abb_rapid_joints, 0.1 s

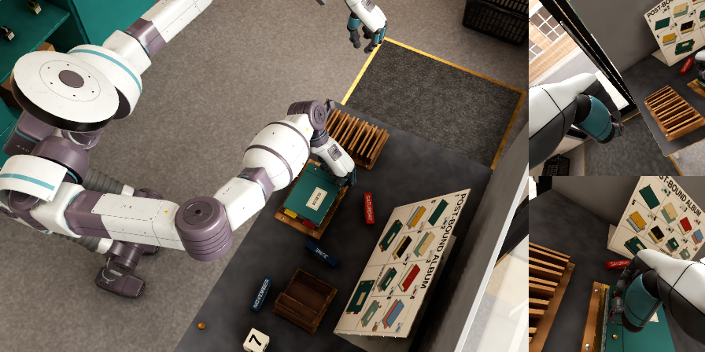R joints 142 6 -104 83 72 -92 108, 825 140 909, -1 -2 -100, 85 -52 0, 7, tips 24 38 133, 27 75 136, 9 55 79. L joints -39 116 102 82 91 -79 5, 819 476 1124, -1 -1 -100, -97 26 0, 2, tips 21 -41 153, 24 -74 155, 9 -54 92. Torso joints 274. Base. Camera 845 -684 2372, -14 47 -87, 97 25 -1
T_ROB_R: MoveAbsJ [141.7,5.6,-104.1,83.2,71.5,-92.1,107.9], vmax, fine, tool0;
T_ROB_R: g_MoveTo 6.9;
T_ROB_R: Set_thumb [24.0,38.0,133.5];
T_ROB_R: Set_index [26.7,75.1,135.6];
T_ROB_R: Set_middle [8.6,55.5,79.2];
T_ROB_L: MoveAbsJ [-38.7,115.7,102.1,82.4,91.1,-79.3,4.6], vmax, fine, tool0;
T_ROB_L: g_MoveTo 2.4;
T_ROB_L: Set_thumb [21.3,-41.3,152.8];
T_ROB_L: Set_index [23.8,-74.3,155.2];
T_ROB_L: Set_middle [9.0,-53.9,92.4];
Set_torso [274.2];
Set_base [0.0,0.0,0.0];

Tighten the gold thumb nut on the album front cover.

T_ROB_R: MoveAbsJ [140.6,13.3,-102.9,90.3,67.0,-74.8,85.2], vmax, fine, tool0;
T_ROB_R: g_MoveTo 10.4;
T_ROB_R: Set_thumb [24.0,36.3,133.6];
T_ROB_R: Set_index [26.7,78.1,134.7];
T_ROB_R: Set_middle [8.6,55.6,79.9];
T_ROB_L: MoveAbsJ [-39.1,115.5,101.9,82.6,91.0,-78.9,4.6], vmax, fine, tool0;
T_ROB_L: g_MoveTo 2.5;
T_ROB_L: Set_thumb [21.8,-40.6,153.3];
T_ROB_L: Set_index [23.8,-74.2,155.2];
T_ROB_L: Set_middle [9.0,-53.9,92.5];
Set_torso [277.9];
Set_base [0.0,-0.1,0.0];
